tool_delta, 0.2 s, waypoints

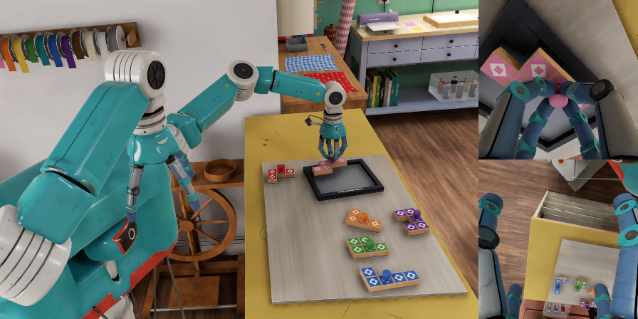R -169 395 577, 0 100 0, 56 0 83, 126, tips 0 -73 123, 72 0 123, 0 72 123, -72 0 123. L 247 697 1155, 0 100 -4, -14 4 99, 13, tips 0 12 122, 12 0 122, 0 -14 122, -14 0 122. Base. Camera 770, -5 51 86, 100 9 0

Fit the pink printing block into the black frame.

L500500504500500500487t500487492i479500486m500521487r521500487
